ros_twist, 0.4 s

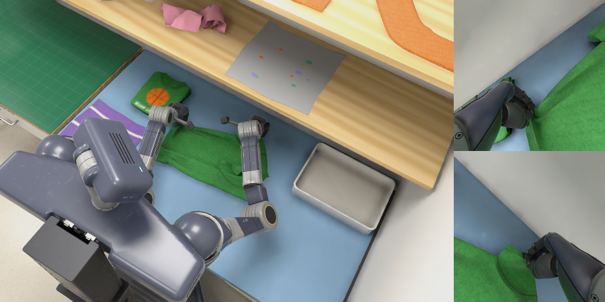R 671 -98 855, 5 0 -100, 99 12 5, 0, tips 13 51 120, 21 56 126, 4 53 124, -13 50 122, -28 51 109. L 582 174 827, 4 1 -100, -99 -12 -4, 0, tips 17 -49 120, 20 -58 126, 4 -51 124, -13 -50 122, -28 -52 110. Base. Camera -202 -395 2224, 47 21 -86, 50 -87 6

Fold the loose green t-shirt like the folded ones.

right_twist: {linear: {x: -0.064, y: -0.007, z: 0.076}, angular: {x: 0.03, y: -0.17, z: 0.00}}
right_gripper: {position: 0.000}
right_thumb: {thumb_x: 0.000, thumb_y: 0.000, thumb_z: 0.000}
right_index: {index_x: 0.000, index_y: 0.000, index_z: 0.000}
right_middle: {middle_x: 0.000, middle_y: 0.000, middle_z: 0.000}
right_ring: {ring_x: 0.000, ring_y: 0.000, ring_z: 0.000}
right_little: {little_x: 0.000, little_y: 0.000, little_z: 0.000}
left_twist: {linear: {x: -0.018, y: -0.002, z: 0.026}, angular: {x: 0.02, y: -0.18, z: 0.00}}
left_gripper: {position: 0.000}
left_thumb: {thumb_x: 0.000, thumb_y: 0.000, thumb_z: 0.000}
left_index: {index_x: 0.000, index_y: 0.000, index_z: 0.000}
left_middle: {middle_x: 0.000, middle_y: 0.000, middle_z: 0.000}
left_ring: {ring_x: 0.000, ring_y: 0.000, ring_z: 0.000}
left_little: {little_x: 0.000, little_y: 0.000, little_z: 0.000}
cmd_vel: {linear: {x: 0.000, y: 0.000}, angular: {z: 0.000}}
